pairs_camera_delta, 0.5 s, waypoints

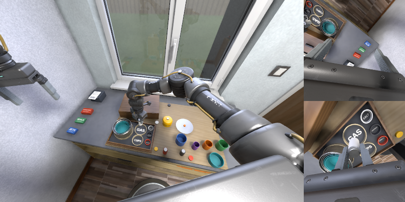R -86 142 728, 0 69 72, 78 45 -43, 28. L -413 -9 364, 0 69 72, -98 16 -15, 110. Base. Camera 777, 0 -69 -72

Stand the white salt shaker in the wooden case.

R: position x=+0 y=+0 z=+0 rotation rx=+0.3 ry=-0.1 rz=+0.2 grip=-28 | L: position x=+0 y=+0 z=+0 rotation rx=+0.1 ry=+0.0 rz=+0.0 | base forward=+0 left=+0 turn_left=-7.6
